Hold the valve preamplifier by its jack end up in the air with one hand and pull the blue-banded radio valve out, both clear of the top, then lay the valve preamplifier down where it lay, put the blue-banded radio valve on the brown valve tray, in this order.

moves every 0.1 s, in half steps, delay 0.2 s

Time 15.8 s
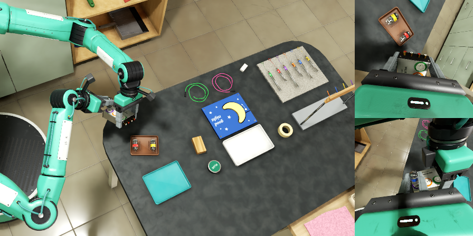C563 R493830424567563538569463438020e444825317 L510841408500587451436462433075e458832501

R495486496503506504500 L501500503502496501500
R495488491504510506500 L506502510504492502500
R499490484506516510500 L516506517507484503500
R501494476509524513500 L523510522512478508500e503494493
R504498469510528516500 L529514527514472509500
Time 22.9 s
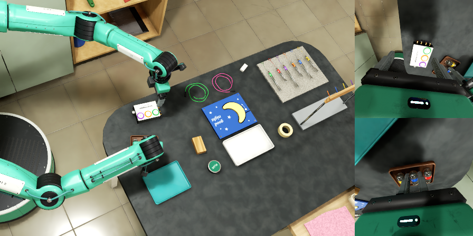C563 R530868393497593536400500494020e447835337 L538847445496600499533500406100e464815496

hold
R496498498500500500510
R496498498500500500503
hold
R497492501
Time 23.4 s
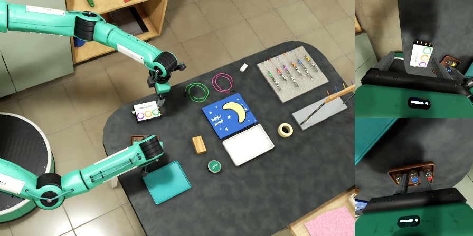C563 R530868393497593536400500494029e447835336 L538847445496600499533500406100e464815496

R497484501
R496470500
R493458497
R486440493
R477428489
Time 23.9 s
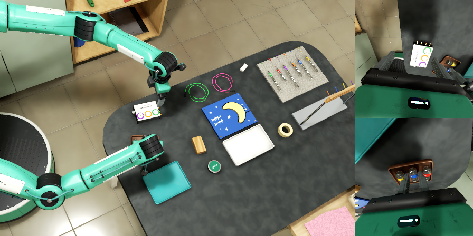C563 R529863393497593536400500494023e448834336 L538847445496600499533500406100e464815496

R470422488
R469426487500500500537
R474442490
R481460493
R488480497
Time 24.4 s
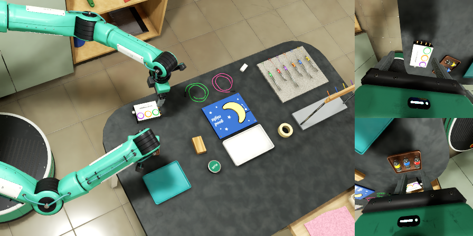C563 R524847390498593536400500494047e448831331 L537847445496600499533500406100e464815496

hold
hold
hold
hold
hold
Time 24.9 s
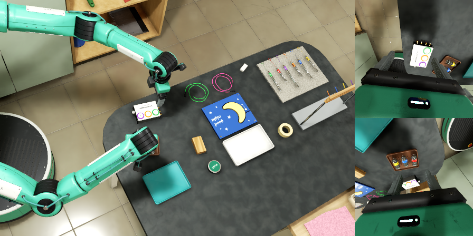C563 R522843389498593536400500494060e448830330 L538847445496600499533500406100e464815496

hold
hold
hold
hold
hold
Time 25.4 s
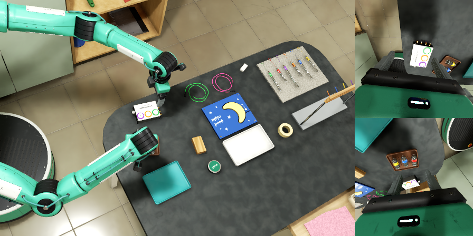C563 R522843389498593536400500494060e448830330 L538847445496600499533500406100e464815496

done
